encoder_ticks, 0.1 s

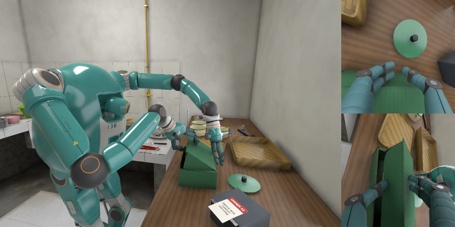R joints 54 25 -46 113 34 -75 54, 468 73 123, 46 51 -72, 77 17 61, 45, tips 0 -32 145, 12 29 146, -12 31 146. L joints 95 39 -94 73 -89 50 -19, 608 69 69, 26 -21 -94, 24 -93 27, 14, tips 0 16 145, 12 -15 147, -12 -14 147. Torso joints 472. Base. Camera 596 -640 436, -28 93 -22, 96 29 0
2662,2328,1523,3329,2431,1191,2661,45,0,-32,145,12,29,146,-12,31,146,3125,2493,974,2875,1041,2613,1828,14,0,16,145,12,-15,147,-12,-14,147,472,0,0,2048

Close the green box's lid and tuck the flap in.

2649,2328,1515,3329,2417,1201,2660,30,0,-26,144,12,26,145,-12,26,145,3125,2494,972,2880,1038,2610,1836,14,0,16,145,12,-15,146,-12,-15,147,472,0,0,2048
